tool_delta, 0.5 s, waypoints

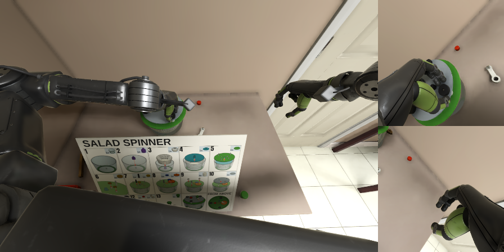R 328 364 315, 0 100 -1, -31 1 95, 33, tips 15 23 124, 24 71 125, 7 70 125, -10 40 66, -21 39 60. L -67 421 336, 0 100 1, -20 1 -98, 30, tips 15 -24 124, 24 -70 125, 6 -69 125, -10 -41 66, -22 -40 59. Base. Head 9 56. Camera 562, 0 83 56, 100 0 0

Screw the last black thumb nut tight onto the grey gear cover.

R500500500500500500501t500500500m500500500r500500500l500500500 L500501500500499500491t500499500i500510500m500503500r500500500l500500500 B500500500
